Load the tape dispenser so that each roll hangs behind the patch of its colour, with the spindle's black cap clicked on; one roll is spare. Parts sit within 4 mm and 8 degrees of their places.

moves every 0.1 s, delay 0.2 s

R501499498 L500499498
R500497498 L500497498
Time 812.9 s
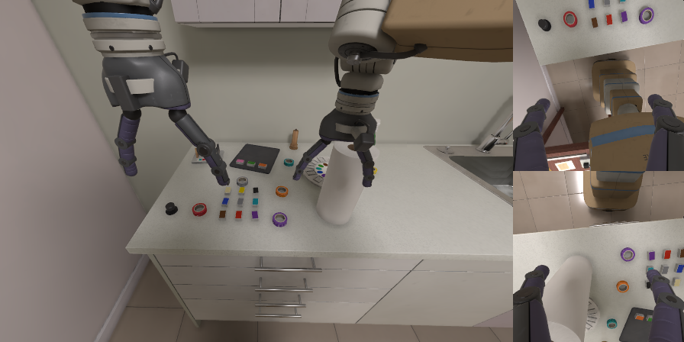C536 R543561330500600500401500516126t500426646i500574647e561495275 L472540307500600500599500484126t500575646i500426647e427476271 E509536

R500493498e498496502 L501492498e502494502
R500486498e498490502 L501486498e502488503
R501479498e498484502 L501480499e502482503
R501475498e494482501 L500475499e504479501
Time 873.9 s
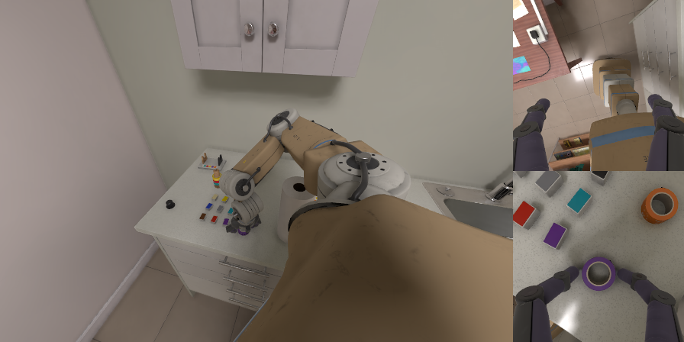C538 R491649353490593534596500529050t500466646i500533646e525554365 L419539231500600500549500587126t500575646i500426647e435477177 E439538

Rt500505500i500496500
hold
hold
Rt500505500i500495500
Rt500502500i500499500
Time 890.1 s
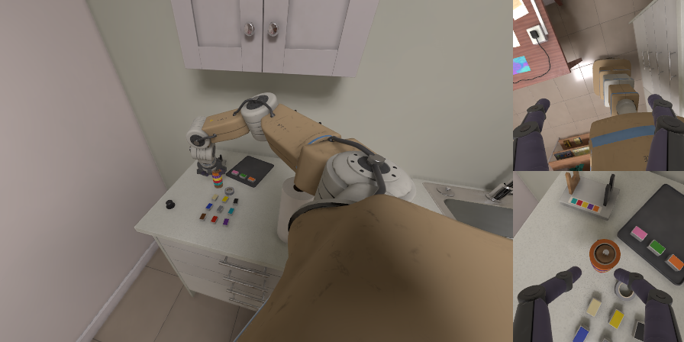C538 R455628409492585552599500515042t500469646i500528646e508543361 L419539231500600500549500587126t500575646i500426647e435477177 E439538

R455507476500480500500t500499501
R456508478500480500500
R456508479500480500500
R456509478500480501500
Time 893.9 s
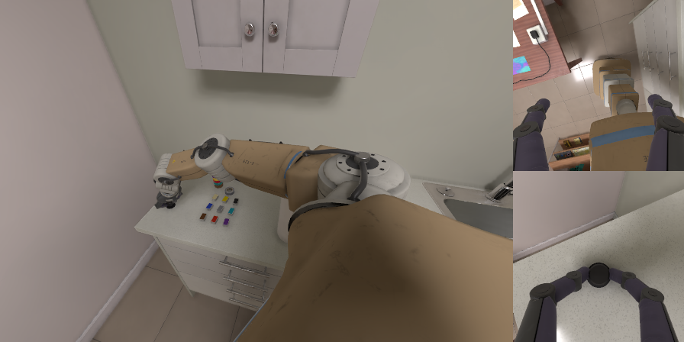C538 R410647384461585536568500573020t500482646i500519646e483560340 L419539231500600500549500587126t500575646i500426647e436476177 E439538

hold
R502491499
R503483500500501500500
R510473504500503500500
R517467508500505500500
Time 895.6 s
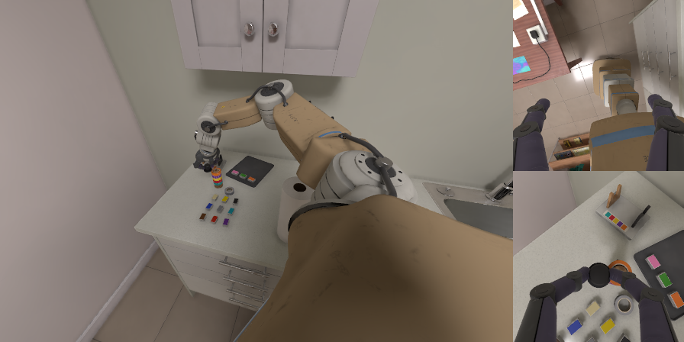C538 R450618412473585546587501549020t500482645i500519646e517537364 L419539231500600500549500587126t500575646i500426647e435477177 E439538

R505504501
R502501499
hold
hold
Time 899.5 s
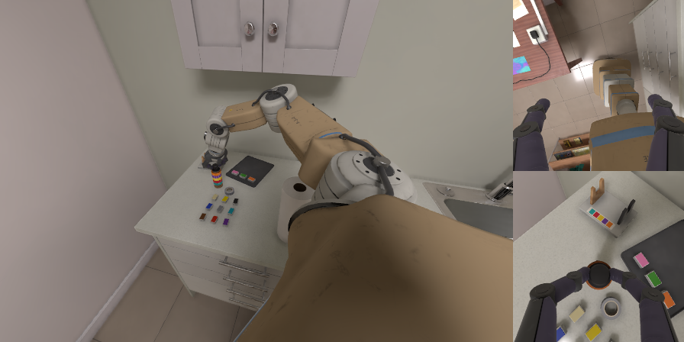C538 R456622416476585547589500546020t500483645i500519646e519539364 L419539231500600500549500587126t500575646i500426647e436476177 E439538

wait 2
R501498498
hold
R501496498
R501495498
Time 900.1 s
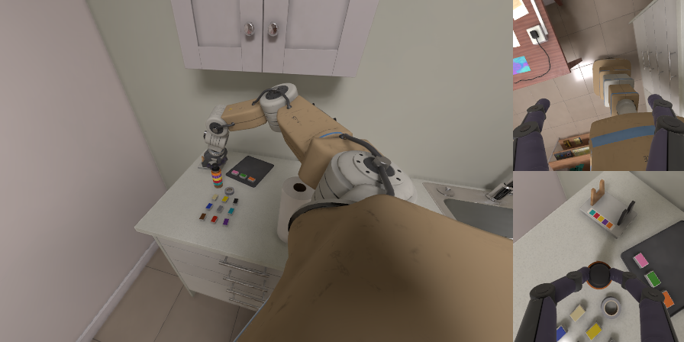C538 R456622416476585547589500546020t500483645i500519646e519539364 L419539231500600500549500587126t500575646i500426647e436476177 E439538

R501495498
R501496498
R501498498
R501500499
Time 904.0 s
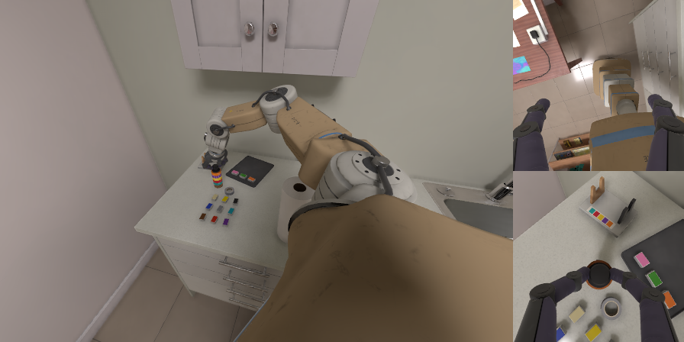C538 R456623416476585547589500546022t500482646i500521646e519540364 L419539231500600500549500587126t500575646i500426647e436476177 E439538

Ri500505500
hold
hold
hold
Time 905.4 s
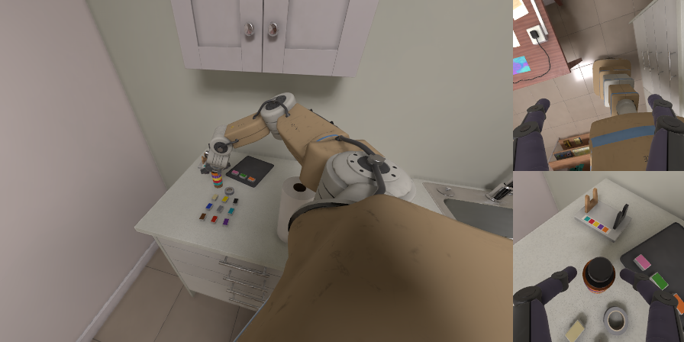C538 R456629416474572565592499538057t500463646i500536646e520545364 L419539231500600500549500587126t500575646i500426647e435477177 E439538

R501511496512504505500
R500507497508503504500
R501504498506502503500
hold
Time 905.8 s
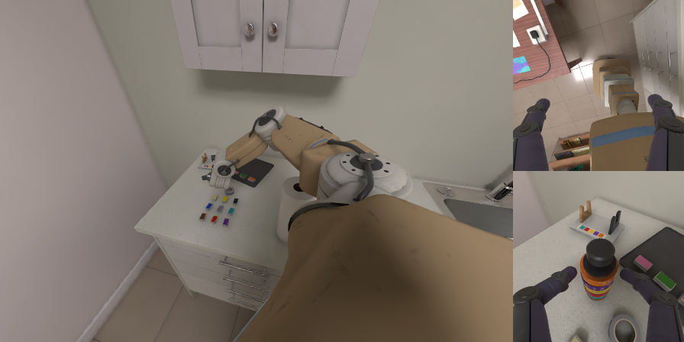C538 R456634416474557578595499532057t500463646i500536646e516553363 L419539231500600500549500587126t500575646i500426647e435477177 E439538

hold
R500498499
hold
hold
R501501499
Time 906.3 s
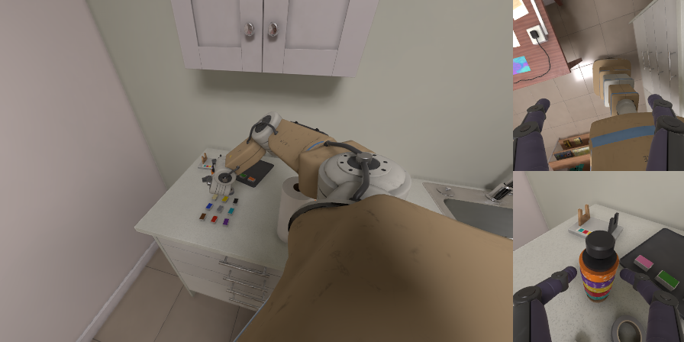C538 R456636416474550582595501530057t500463646i500536646e515556362 L419539231500600500549500587126t500575646i500426647e435476177 E439538

R501503499t500505500i500493499
R500502499i500495500
R500500498
Rt500504501i500496501
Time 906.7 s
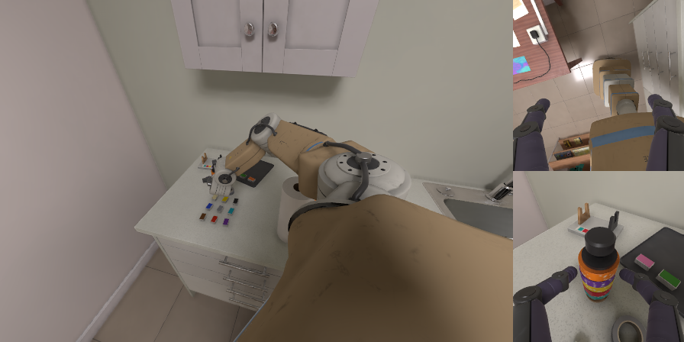C538 R456638416474550582595501530055t500464646i500536646e514556362 L419539231500600500549500587126t500575646i500426647e436477177 E439538

Rt500504500i500496500
Rt500504500i500495500
Rt500505500i500495500
Rt500505499i500493499
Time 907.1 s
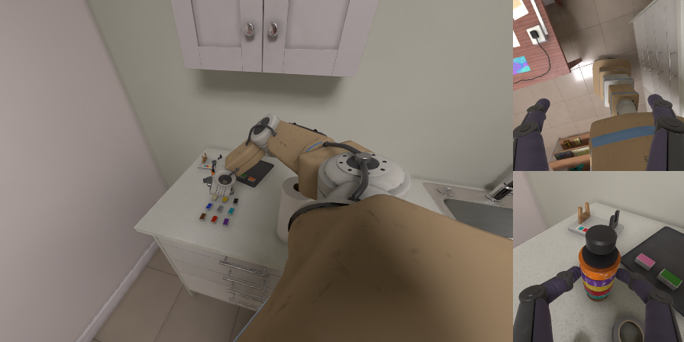C538 R456638416474550582595501530043t500470646i500530647e514557362 L419539231500600500549500587126t500575646i500426647e436477177 E439538

Rt500512497i500482495
Rt500519493i500471489
Rt500520493i500469488
Rt500521493i500469488
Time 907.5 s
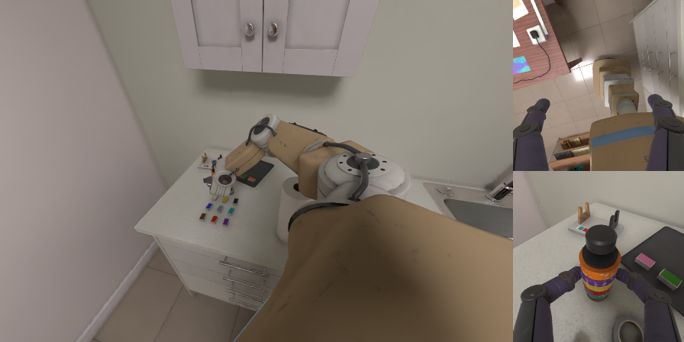C538 R456638416474550582595501530039t500472646i500528646e514557362 L419539231500600500549500587126t500575646i500426647e436477177 E439538

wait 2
R500493499
R500488499
R501482499
R501479499
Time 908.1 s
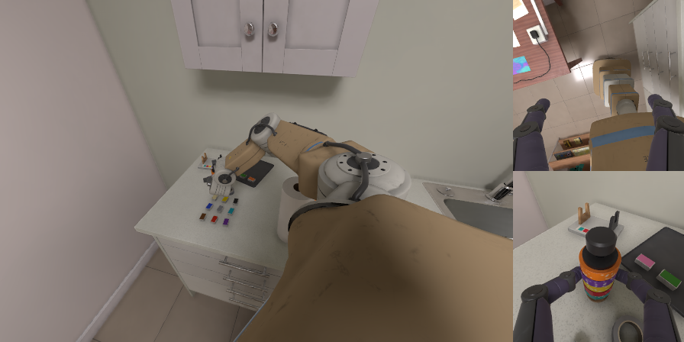C538 R456637416474550582595501530036t500474645i500526646e514556362 L419539231500600500549500587126t500575646i500426647e436477177 E439538

R501481499
R500485498
R501492498
hold
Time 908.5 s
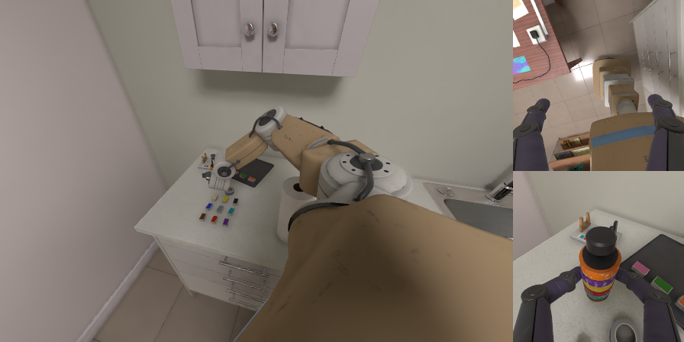C538 R456630416474550582595501530036t500474645i500526646e517552363 L419539231500600500549500587126t500575646i500426647e435476177 E439538

R500497499
hold
hold
hold
B500500501
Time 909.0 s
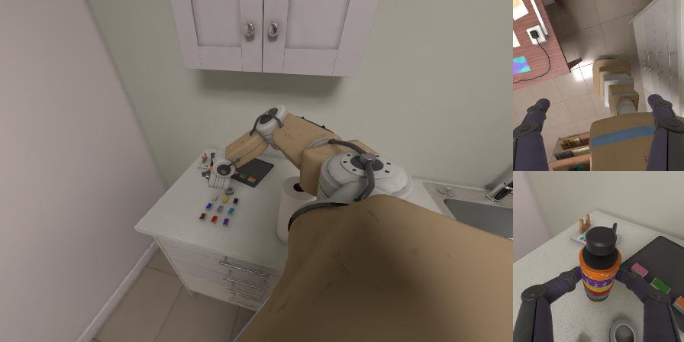C538 R456629416474550582595501530036t500474645i500526646e518552363 L419539231500600500549500587126t500575646i500426647e435477177 E439538

hold
hold
B502500501
B502499502
B503499503
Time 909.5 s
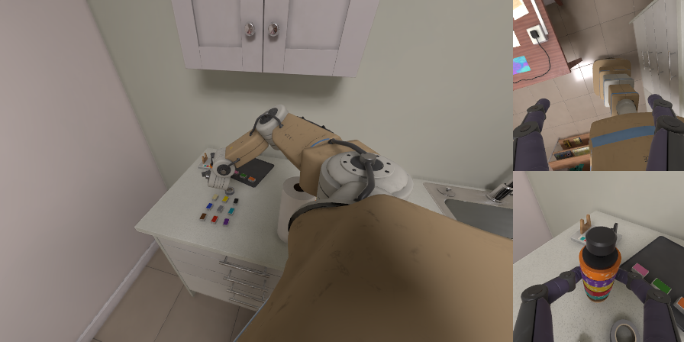C538 R456629416474550582595501530036t500474645i500526646e518552363 L419539231500600500549500587126t500575646i500426647e435477177 E439538

B503499503
B503499503
B503499504
B504499504
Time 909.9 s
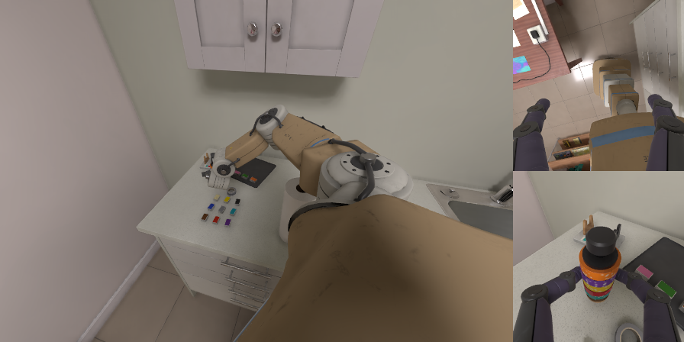C538 R456629416474550582595501530036t500474645i500526646e518552363 L419539231500600500549500587126t500575646i500426647e436477177 E439538

B504499504
B505499505
B505499505
B505499505
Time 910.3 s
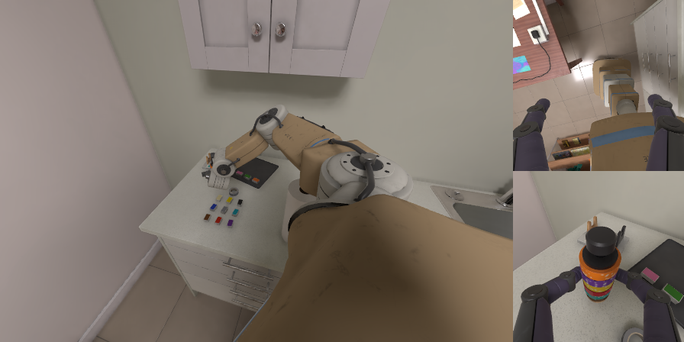C538 R456629416474550582595501530036t500474645i500526646e518552363 L419539231500600500549500587126t500575646i500426647e435477177 E439538

B505499505
B505499506
B505499506
B506499506
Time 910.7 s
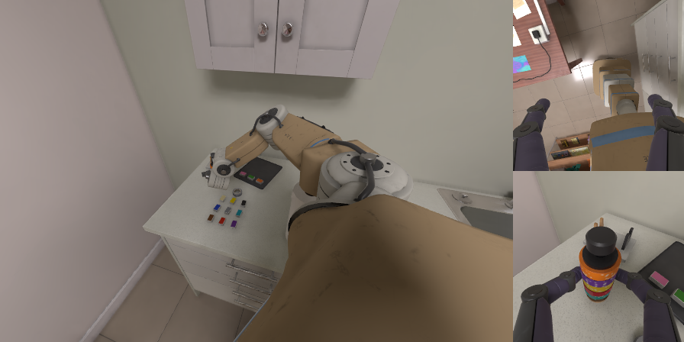C538 R456629416474550582595501530036t500474645i500526646e518552363 L419539231500600500549500587126t500575646i500426647e436477177 E439538

B506498505
B506498505
B505499506
B505499506
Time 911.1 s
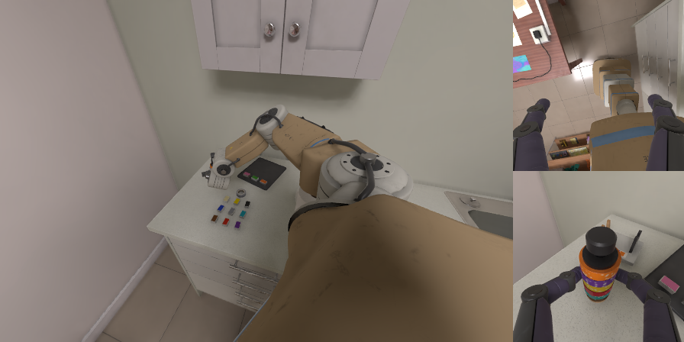C538 R456629416474550582595501530036t500474645i500526646e518552363 L419539231500600500549500587126t500575646i500426647e436477177 E439538

B505499505
B505499505
B505499505
B505499505
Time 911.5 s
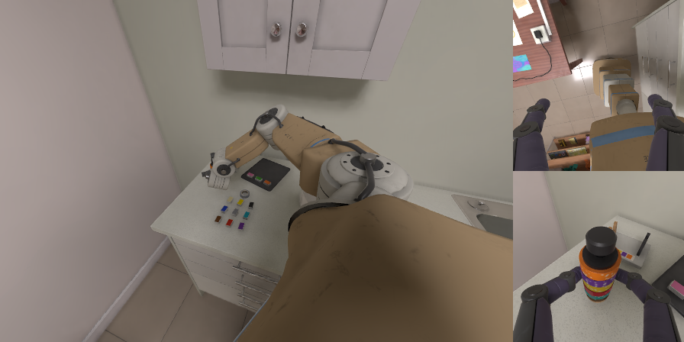C538 R456629416474550582595501530036t500474645i500526646e518552363 L419539231500600500549500587126t500575646i500426647e436477177 E439538

B504499504
B504499504
B504499503
B503499503
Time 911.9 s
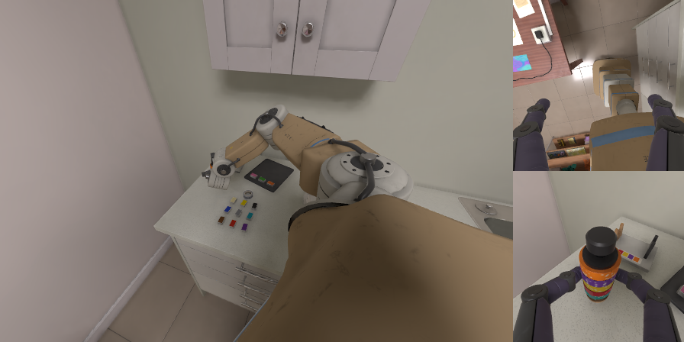C538 R456629416474550582595501530036t500474645i500526646e518552363 L419539231500600500549500587126t500575646i500426647e436477177 E439538

B502499503
B502499503
B502500502
hold
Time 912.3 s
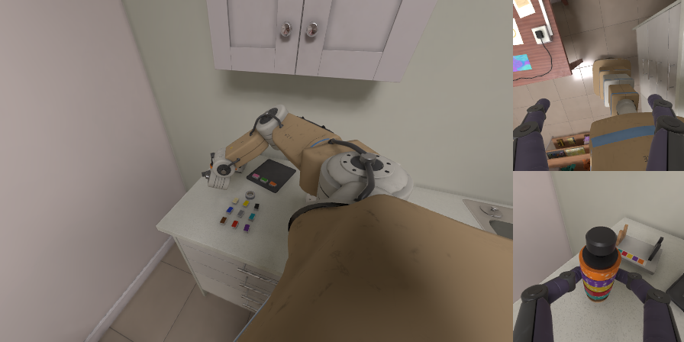C538 R456629416474550582595501530036t500474645i500526646e518552363 L419539231500600500549500587126t500575646i500426647e436477177 E439538

B501500501
R501498498
hold
hold
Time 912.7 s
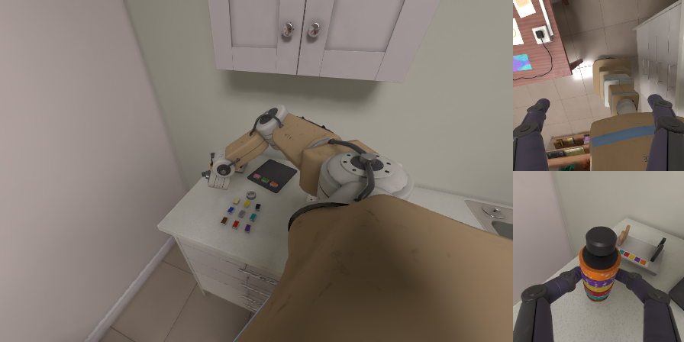C538 R456629416474550582595501530036t500474645i500526646e518552363 L419539231500600500549500587126t500575646i500426647e436477177 E439538

B501499501
B502499502
B502499502
B502500502
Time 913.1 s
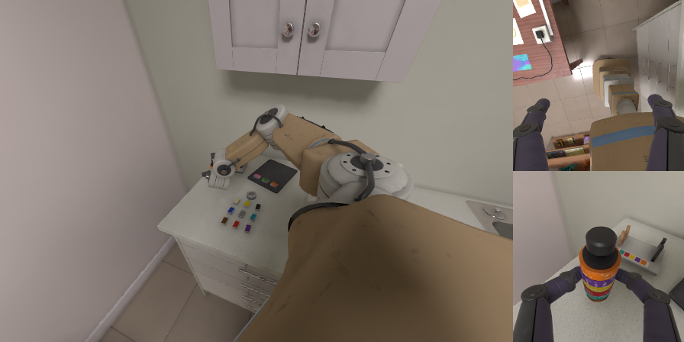C538 R456629416474550582595501530036t500474645i500526646e518552363 L419539231500600500549500587126t500575646i500426647e435477177 E439538

B503500503
B504499504
B504499504
B504499504
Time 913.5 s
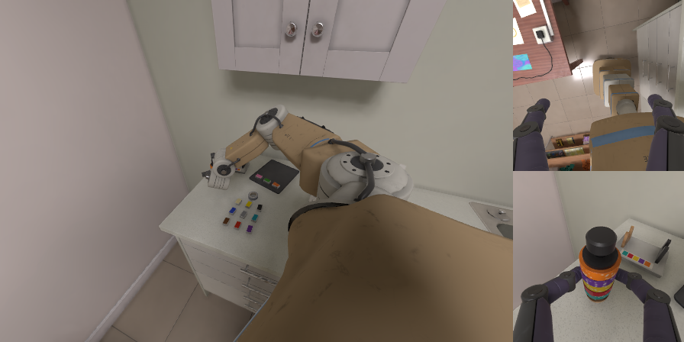C538 R456629416474550582595501530036t500474645i500526646e518552363 L419539231500600500549500587126t500575646i500426647e435477177 E439538

B504499504
B505499504
B505499505
B505499505
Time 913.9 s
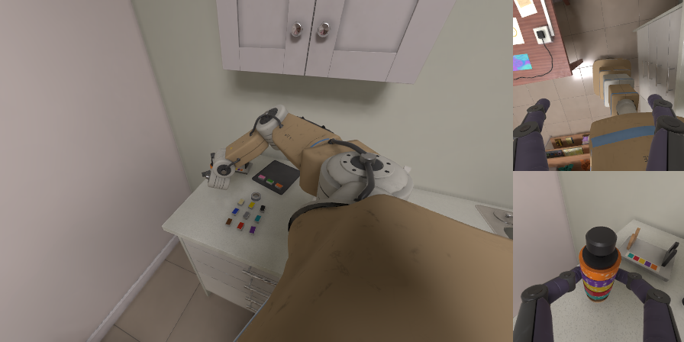C538 R456629416474550582595501530036t500474645i500526646e518552363 L419539231500600500549500587126t500575646i500426647e436477177 E439538

B505498506
B505499506
B505499506
B506499505
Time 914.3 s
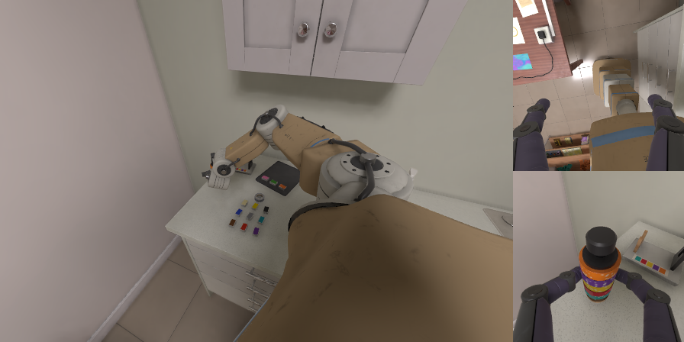C538 R456629416474550582595501530036t500474645i500526646e518552363 L419539231500600500549500587126t500575646i500426647e436477177 E439538

B506498505
B506498506
B505499506
B505499505
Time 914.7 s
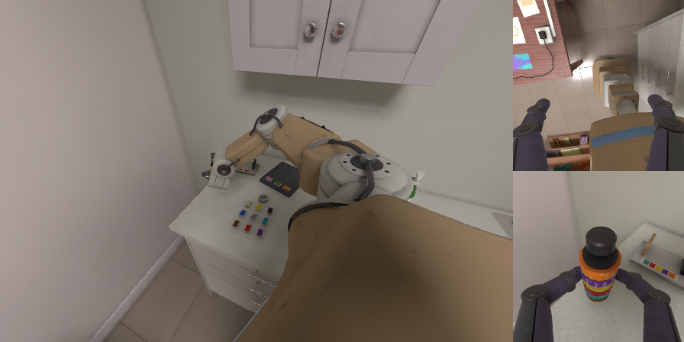C538 R456629416474550582595501530036t500474645i500526646e518552364 L419539231500600500549500587126t500575646i500426647e435477177 E439538

B505499505
B505499505
B505499505
B505499505
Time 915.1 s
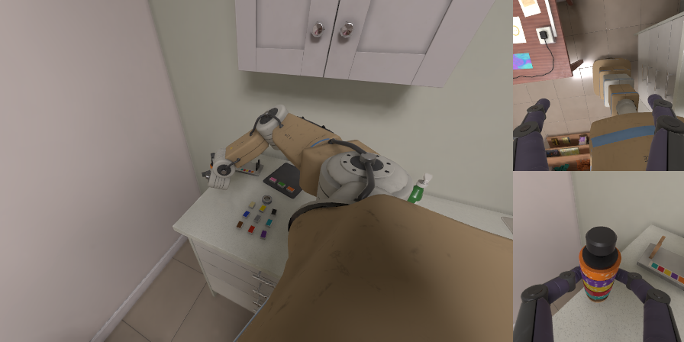C538 R456629416474550582595501530036t500474645i500526646e518552363 L419539231500600500549500587126t500575646i500426647e435477177 E439538

B504499504
B503499504
B503499503
B503499503
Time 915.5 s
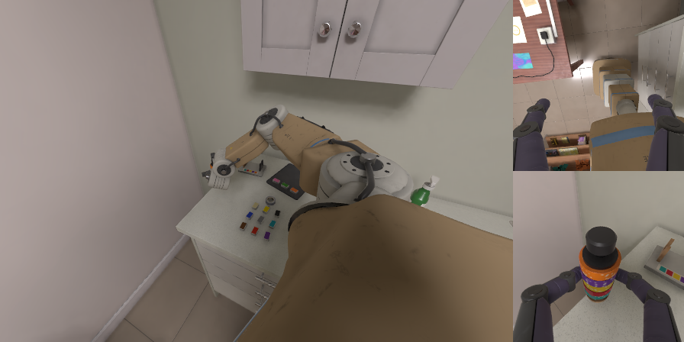C538 R456629416474550582595501530036t500474645i500526646e518552363 L419539231500600500549500587126t500575646i500426647e436477177 E439538

B503499503
hold
B502500502
hold
